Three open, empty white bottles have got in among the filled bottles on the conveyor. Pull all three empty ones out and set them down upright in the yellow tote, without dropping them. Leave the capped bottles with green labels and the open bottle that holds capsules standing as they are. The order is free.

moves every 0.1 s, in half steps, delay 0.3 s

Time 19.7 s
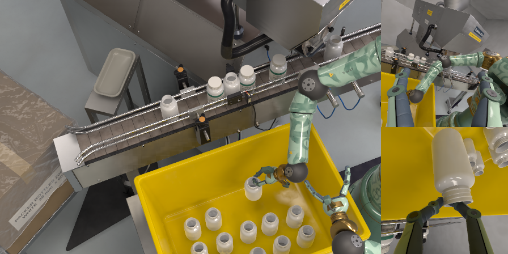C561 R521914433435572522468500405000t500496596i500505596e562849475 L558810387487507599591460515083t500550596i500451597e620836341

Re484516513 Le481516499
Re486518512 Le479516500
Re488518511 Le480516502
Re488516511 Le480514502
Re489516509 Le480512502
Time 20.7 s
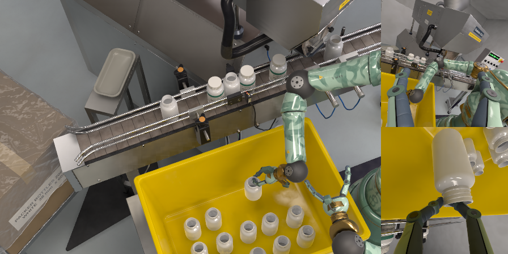C561 R521914433435572522468500405000t500496596i500505596e556860482 L558810387487507599591460515083t500550596i500451597e613847340

Re491516505 Le482508505
Re494510501 L502502503e487504505
Re496506500 Le489502504
R503504501
Re497502499 L503504501e491500505
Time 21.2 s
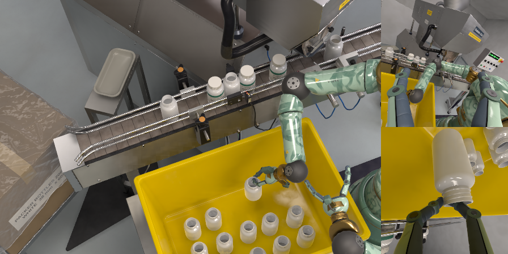C561 R521914434435572522468500405000t500496596i500505596e553865484 L558810387487507599591460515083t500550596i500451597e610851340

hold
hold
hold
R501502502
hold
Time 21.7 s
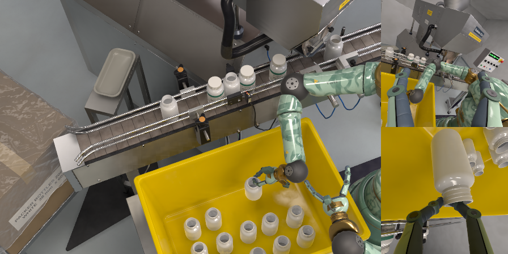C561 R521914433435572522468500405000t500496596i500505596e553866485 L558810387487507599591460515083t500550596i500451597e609852341

hold
R511530508
R519560514
R519580517
R515592515
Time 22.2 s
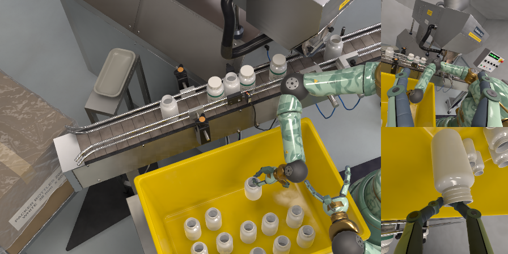C561 R521915434435572522468500405000t500496596i500505596e553867485 L558810387487507599591460515083t500550596i500451597e609852341

R512596509
R508596507e515540478
R506588506e515536473
R505574504e515532478
R504552503e511522483
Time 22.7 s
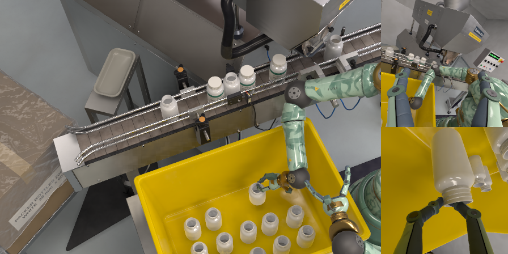C561 R525938437435572522468500405000t500496596i500505596e558879482 L558810387487507599591460515083t500550596i500451597e609852341

R502532499
R500516500
hold
hold
Rt500506498i500490496
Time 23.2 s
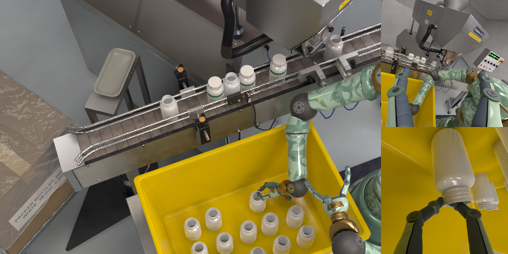C561 R526953437435572522468500405000t500496596i500505596e561886478 L558810387487507599591460515083t500550596i500451597e609852341

Rt500502500i500497499
Rt500499500i500501500
Rt500497500i500503500
Rt500495499i500505499
Rt500494500i500506500
hold
Ri500502500
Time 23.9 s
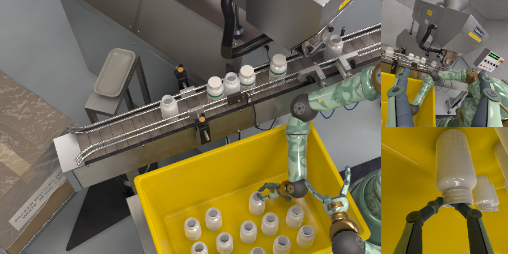C561 R526953437435572522468500405003t500493596i500507597e561886478 L558810387487507599591460515083t500550596i500451597e609852341

R503498501i500501500
R504478500
R505456497
R497440490
R485430485
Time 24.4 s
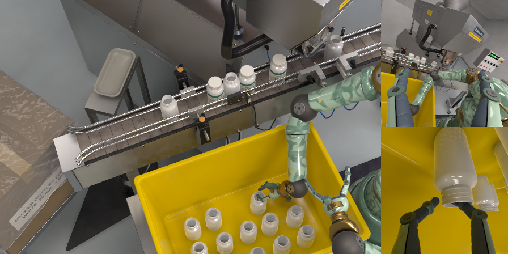C561 R526952437435572522468500405012t500488596i500512596e561884479 L558810387487507599591460515083t500550596i500451597e609852341

R475436484499498494500
R470450487499496489500
R482472492501498493500
R495492498
hold
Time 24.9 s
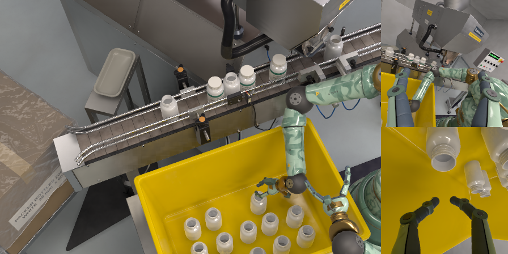C561 R522935434437575521469501405013t500488596i500512596e556876481 L558810387487507599591460515083t500550596i500451597e609852341

hold
hold
R497498499498498501500
R484486495
R466472492497496502500e495488498
R448458488496494505500e497490502
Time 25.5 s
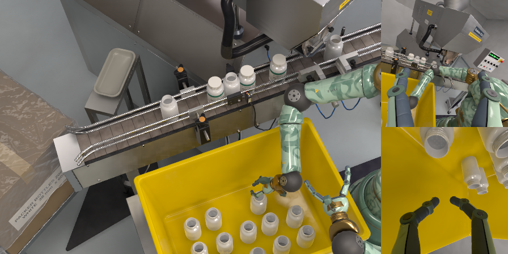C561 R520933433438576520470501405013t500488596i500512596e556875481 L558810387487507599591460515083t500550596i500451597e609852341

R431440491495492507500e497492504
R417424498493490508500e496490505
R407412513496490509500e497488506
R400402530497492511500e497488506
R399398549498492513500e495486507
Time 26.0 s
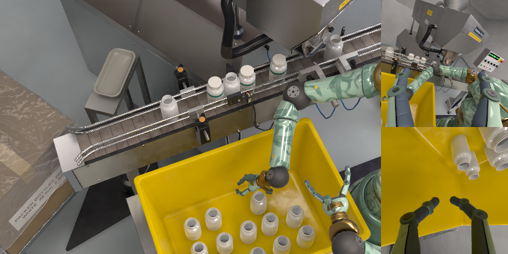C561 R503918430433573513476496403013t500488596i500512596e555873482 L558810387487507599591460515083t500550596i500451597e609852341

R404398570501492513500e496486509
R411402591502494512500e496486509
R422412607504496511500e497486511
R436428616506498510500e497486511
R449444618507498508500e496486509
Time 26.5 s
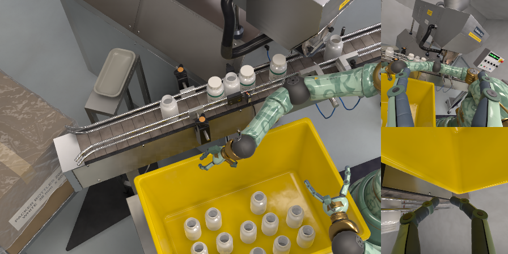C561 R476890446425566507484493402013t500488596i500512596e555870486 L558810387487507599591460515083t500550596i500451597e609852340

R463460614507498505500e498488508
R476474605506498503500e498490508
R486484590e498490505
R492492573504500503500e497490504
R497498552505500502500e497490502
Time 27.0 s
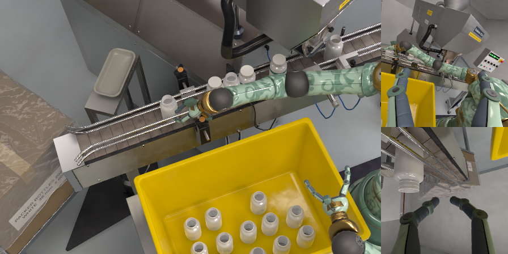C561 R462876477421561509486498401013t500488596i500512596e555868490 L558810387487507599591460515083t500550596i500451597e609852340

R501500531e497490499
R502500512e496490497
Re497492495
R504500500
hold
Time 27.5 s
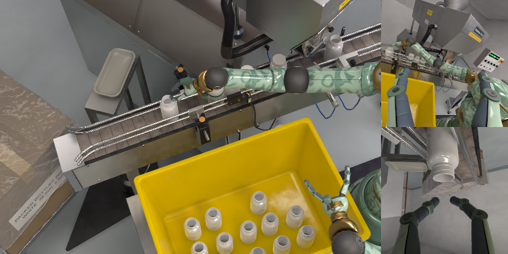C561 R460875490421560511487500401013t500488596i500512596e555868492 L558810388487507599591460515083t500550596i500451597e609852341

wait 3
R506500499
hold
hold
R504504500t500497500i500503500
R503508501t500485500i500515500
